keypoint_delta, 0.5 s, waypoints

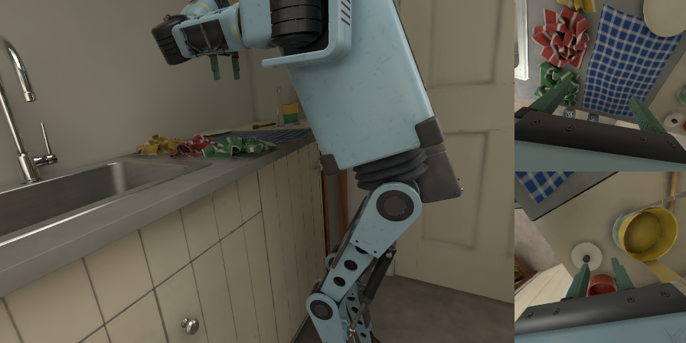R 230 4 1329, 0 100 -1, -70 1 72, 40. L -97 -85 1013, 0 100 0, 50 0 87, 110. Base. Camera 1064, -3 26 96, 99 12 0

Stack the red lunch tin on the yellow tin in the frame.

R633528536470500485532500517 L500500500 B500500500
